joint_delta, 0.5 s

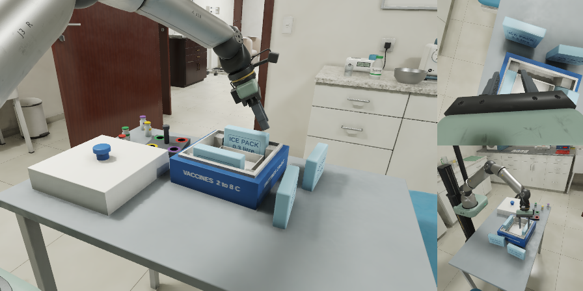R joints -10 48 -33 72 -1 50 62, 700 -193 939, 16 -45 -88, -95 -31 -1, 47. Torso joints 467. Camera -23 -378 1190, 84 37 -40, 41 -91 3

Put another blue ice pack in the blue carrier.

R611447601565493372245503
